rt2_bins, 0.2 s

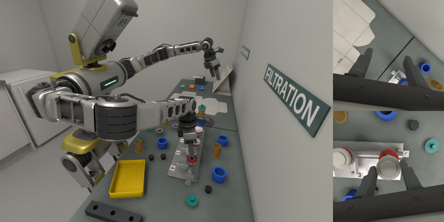R 478 -13 146, 17 4 -99, 27 -96 0, 45. L 526 499 329, 36 21 -91, 50 -87 0, 60. Base. Camera 534 -532 594, -27 84 -46, 95 31 1

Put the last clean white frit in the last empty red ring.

0 131 129 126 128 128 128 166 128 128 128 128 128 128 115 128 128 128
